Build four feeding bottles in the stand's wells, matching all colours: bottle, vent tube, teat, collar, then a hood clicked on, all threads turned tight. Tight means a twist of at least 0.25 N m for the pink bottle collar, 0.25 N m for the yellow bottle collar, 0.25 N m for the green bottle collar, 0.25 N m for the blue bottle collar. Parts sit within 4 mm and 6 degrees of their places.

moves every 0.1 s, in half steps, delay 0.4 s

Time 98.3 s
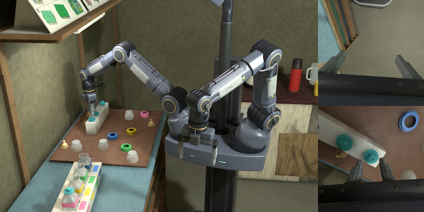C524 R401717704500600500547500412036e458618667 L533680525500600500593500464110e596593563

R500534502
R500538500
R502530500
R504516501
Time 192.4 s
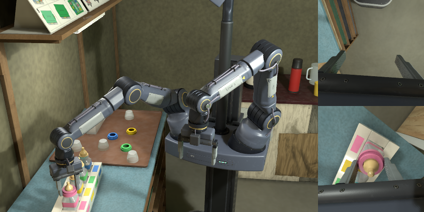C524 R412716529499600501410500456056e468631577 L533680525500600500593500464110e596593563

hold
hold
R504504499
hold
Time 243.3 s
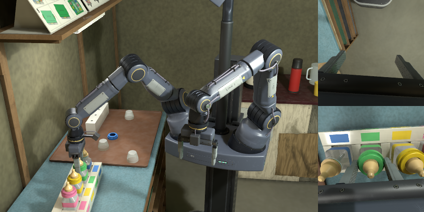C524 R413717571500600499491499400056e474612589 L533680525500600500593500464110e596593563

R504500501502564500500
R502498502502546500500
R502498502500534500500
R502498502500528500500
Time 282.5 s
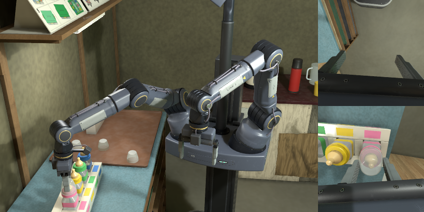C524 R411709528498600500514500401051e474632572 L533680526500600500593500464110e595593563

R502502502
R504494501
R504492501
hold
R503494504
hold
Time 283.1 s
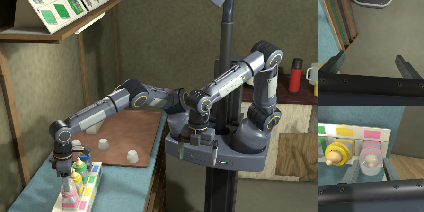C524 R411709528499600501514501401051e474632572 L533680525500600500593500464110e595593563

R502496502
hold
R502498502
R502502502500500500517
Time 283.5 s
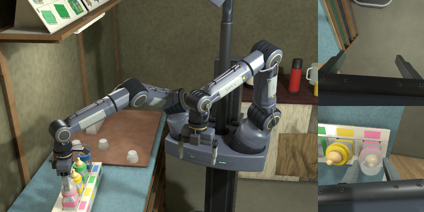C524 R411708528500600500514500401051e475631572 L533680525500600500593500464110e596593563

hold
hold
hold
hold
hold
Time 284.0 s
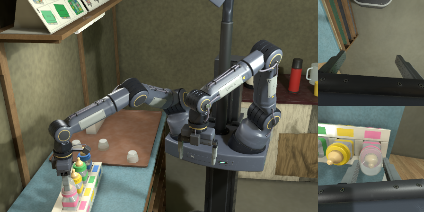C524 R411709529500600500514500401051e474631572 L533680525500600500593500464110e596593563

hold
R502484502
R505462503
R515446522500498500500
R530440552502496498500
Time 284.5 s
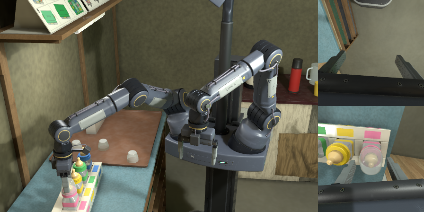C524 R411709529500600500514500401068e474631572 L533680525500600500593500464110e596593563

R542454577501496496500
R550478592501494494500e539424541
R553500599501494494500e537432543
R553510599501494494500
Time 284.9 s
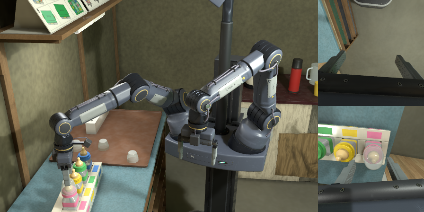C524 R413701532500600500515500401068e476627574 L533680525500600500593500464110e596593563

R551516595503494493500
R553522597503494493500
R551526593501494494500
R551528597501494494500
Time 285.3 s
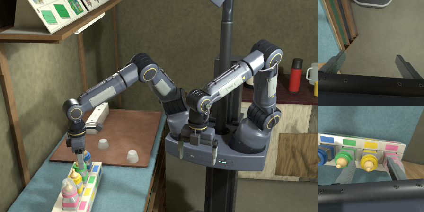C524 R423697551504600500519500402068e484610583 L533680525500600500593500464110e596593563

R551528593503496493500e508476539
R551530593503496495500
R551532593503494495500
R551530593503494493500
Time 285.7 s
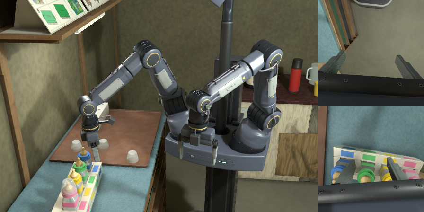C524 R434703571508600501523499403068e488600595 L533680525500600500593500464110e596593563

R551530595503494493500
R551530593501494494500
R551532593501494494500
R551532593503494495500
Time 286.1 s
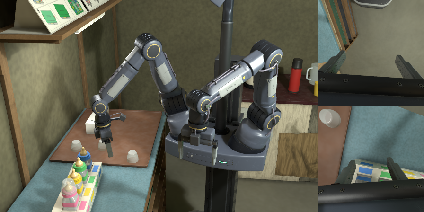C524 R443709589512599503527500404068e489595605 L533680525500600500593500464110e596593563

R548536592503496495500
R545542586501496496500
R537546569501496496500
R522544541
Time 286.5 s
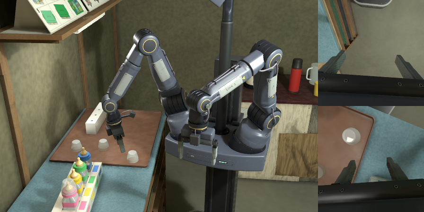C524 R454716609516599505531500405068e486592614 L533680525500600500593500464110e595593563

R513532518
hold
R502500502
hold
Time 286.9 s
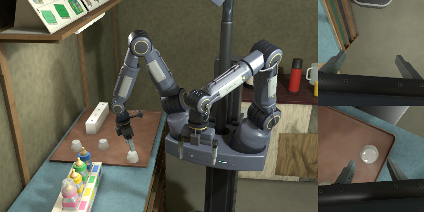C524 R463725627519598507534500406068e479595618 L533680525500600500593500464110e595593563

hold
hold
hold
R500500498
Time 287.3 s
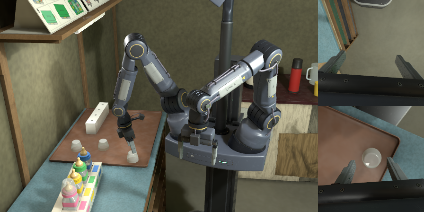C524 R464729629520598507535500406068e475597617 L533680525500600500593500464110e595593563

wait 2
R502502502
R502522502
R502542502
R502546502
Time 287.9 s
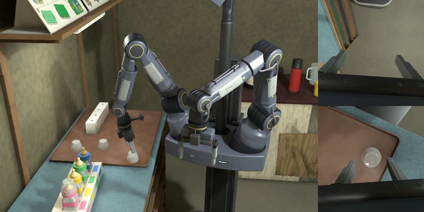C524 R464729629520598507534500406068e475598616 L533680525500600500593500464110e595593563

R502540502
R504522501
hold
R502498500
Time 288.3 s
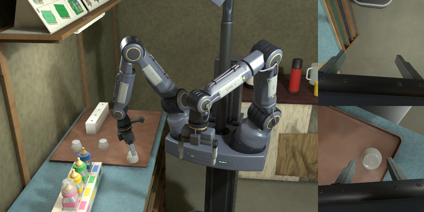C524 R464734629520598507534500406068e470601614 L533680525500600500593500464110e595593563

hold
R502498502500502500473
R502498502
hold
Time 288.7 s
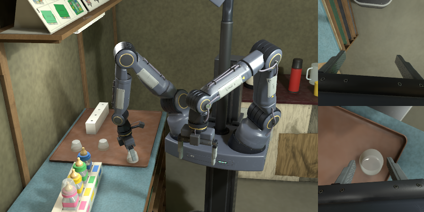C524 R464740629520598507534500406068e464606614 L533680525500600500593500464110e596593563

hold
hold
hold
R502496502
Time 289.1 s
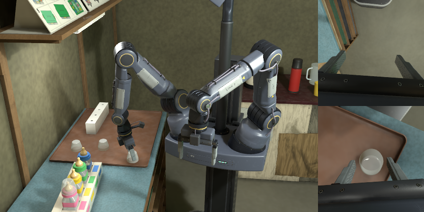C524 R464740629520598507534500406068e464606614 L533680525500600500593500464110e595593563

R502478500
R497456492500498500500e547466493
R484438472500494500500e567458486
R470428452500490500500e571458489
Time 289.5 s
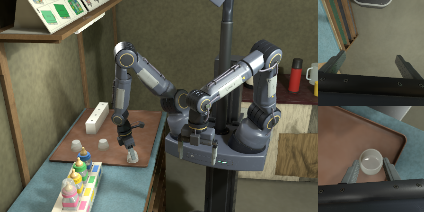C524 R464740629520598507534500406051e464606614 L533680525500600500593500464110e595593563

R462430437500488500500
R455436430500486500500
R452444424500486500500
R450448423500486500500
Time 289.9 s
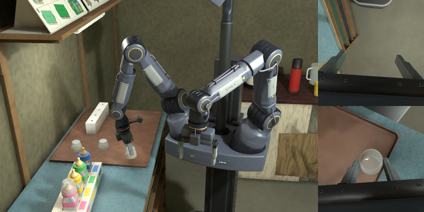C524 R462732626519598507536500407051e473600613 L533680525500600500593500464110e596593563

R450450421500486500500
R450454421500486500500
R450456421500486500500
R452456420500484500500
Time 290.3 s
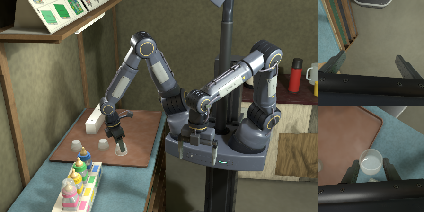C524 R451717609519598509545500411051e483594611 L533680525500600500593500464110e595593563

R452458420498486500500
R450458421498486500500e491526455
R447458419498486502500
R449460419500486502500
